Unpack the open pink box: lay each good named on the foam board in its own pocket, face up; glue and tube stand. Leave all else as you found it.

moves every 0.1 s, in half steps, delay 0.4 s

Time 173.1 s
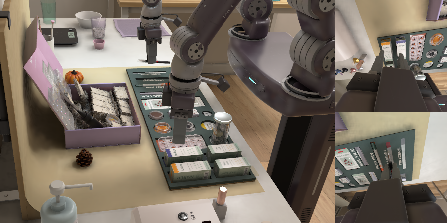C532 R499654570508600501475501597009e534537574 L517640446501600499508501600040e559532467

hold
R497512499501500497500
R497524499502500496500
R499524498502500496500
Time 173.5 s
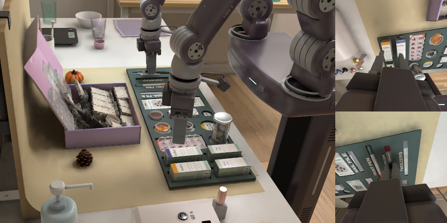C532 R499662570508600501476501597009e528543573 L518640446501600499508501600040e559532467

R500518500502500499511
hold
R503502501
hold
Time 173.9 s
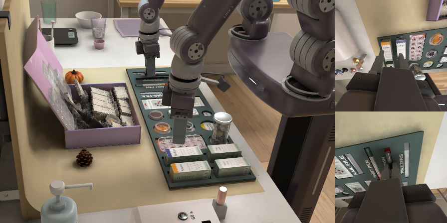C532 R499664570509600502475501597009e526546573 L518640446501600499508501600040e559532467

hold
hold
hold
R500488500
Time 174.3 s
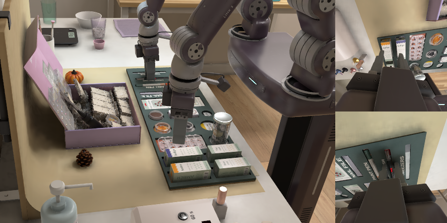C532 R499667570510599503475500597020e524548572 L518640446501600499508501600040e559532467

R498472497
R489452481498500501500
R476436461498500504500
R466428439
R458428422
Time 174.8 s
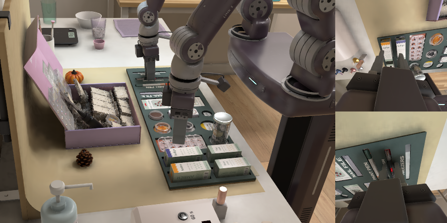C532 R498666570510599503475500597020e525547572 L517640446501600499508501600040e559532467

R452438414499502503500
R449448409497502507496
R444460403496500512500
R442474399493500519492
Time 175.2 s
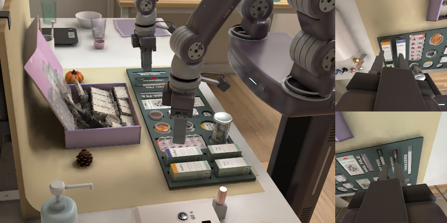C532 R494654562508600502475500597020e529541569 L518640446501600499508501600040e559532467

R440486396493500526500
R438494393491500530500
R433498393490500538500
R431498394488500547500
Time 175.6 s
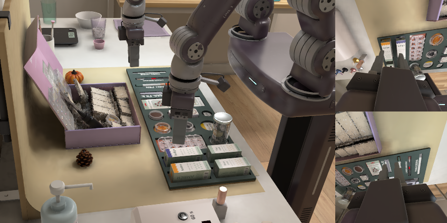C532 R483643543504600501476500597020e530539561 L517640446501600499508501600040e559532467

R435498399487500552500
R436496405485500556500
R441494412485498556500
R448494419485498553500
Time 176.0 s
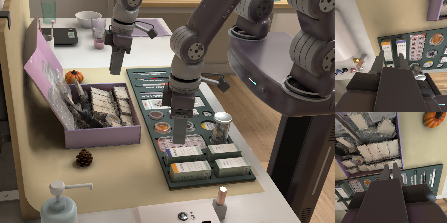C532 R470641521483598496476500597012e529544551 L518640446501600499508501600040e559532467

R457504440487498542500
R463512460490498528500
R477512480
hold
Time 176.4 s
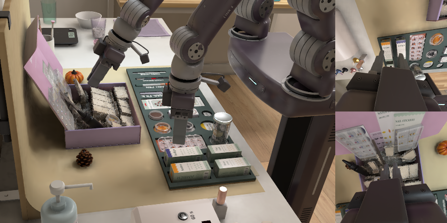C532 R458641503452587489477499597012e531551542 L518640446501600499508501600040e559532467

R499500503499500503500
hold
hold
hold
